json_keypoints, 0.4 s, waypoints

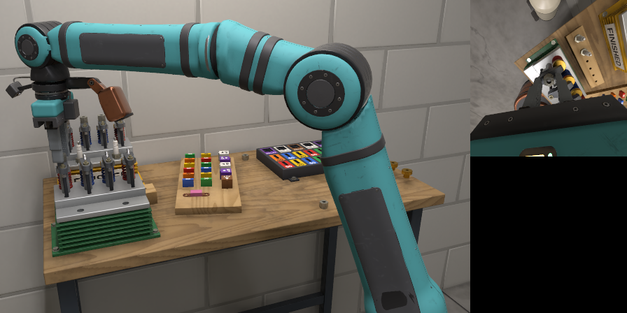R 650 475 192, -1 0 -100, 87 -49 0, 28. Base. Camera -335 613 531, 82 -46 -35, -49 -87 0
{"arm": {"points": [650.5, 475.2, 312.2, 628.8, 486.6, 192.2, 670.8, 463.2, 192.1]}, "base": [0.0, 0.0, 0.000]}

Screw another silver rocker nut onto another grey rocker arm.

{"arm": {"points": [649.9, 474.7, 312.1, 628.6, 462.5, 192.2, 670.1, 486.9, 192.0]}, "base": [-0.1, 0.1, 0.000]}
